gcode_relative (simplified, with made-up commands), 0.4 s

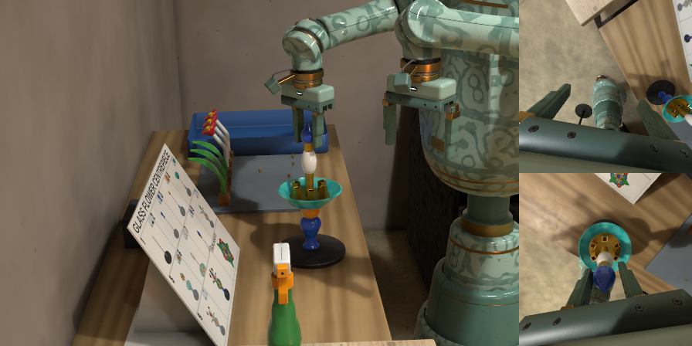R 468 -3 271, 0 0 -100, 39 -92 0, 41. L 409 345 361, -1 0 -100, 42 -91 0, 110. Base. Camera 1118 1500 847, -31 -88 -37, -94 35 -4

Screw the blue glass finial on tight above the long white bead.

T1 G91 G1 X0.5 Y-0.2 Z0.0 A0.1 B0.2 C29.6 S24.5
